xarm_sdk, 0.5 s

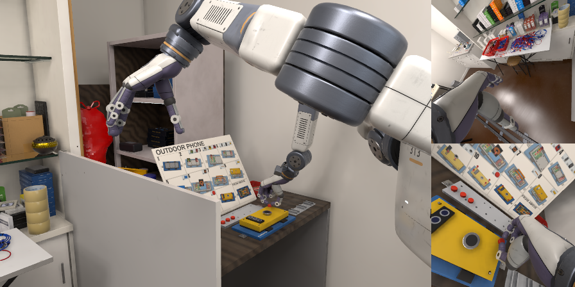R 285 -640 853, 0 0 -100, 72 -69 0, 3, tips 18 33 106, 18 58 108, 7 45 63, -10 43 57, -22 41 51. L 618 -93 1225, 0 0 -100, -100 0 0, 96, tips 15 12 123, 21 -106 124, 4 -106 125, -13 -107 122, -28 -104 102. Base. Camera 498 531 1311, -1 -98 -18, -100 1 -1
right.set_servo_cartesian([285.0, -639.7, 852.7, -179.9, 0.0, 46.2])
right.set_gripper_position(30)
right.move_thumb(17.5, 33.3, 106.4)
right.move_index(18.2, 58.4, 108.3)
right.move_middle(6.7, 44.8, 63.4)
right.move_ring(-9.7, 43.0, 56.7)
right.move_little(-21.8, 41.2, 51.2)
left.set_servo_cartesian([617.9, -93.0, 1225.1, -180.0, 0.0, -90.0])
left.set_gripper_position(850)
left.move_thumb(15.0, 12.0, 123.1)
left.move_index(21.1, -105.6, 124.2)
left.move_middle(4.0, -106.2, 125.3)
left.move_ring(-12.6, -106.9, 121.5)
left.move_little(-28.2, -104.4, 102.2)
base.move(0.0, 0.0, 0.0)

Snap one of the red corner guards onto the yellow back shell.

right.set_servo_cartesian([284.1, -639.2, 857.6, -179.9, 0.0, 46.2])
right.set_gripper_position(64)
right.move_thumb(17.5, 30.7, 106.4)
right.move_index(18.2, 60.4, 108.3)
right.move_middle(6.7, 44.3, 65.4)
right.move_ring(-9.7, 42.0, 58.2)
right.move_little(-21.2, 40.2, 52.1)
left.set_servo_cartesian([618.1, -93.2, 1225.0, -180.0, 0.0, -90.0])
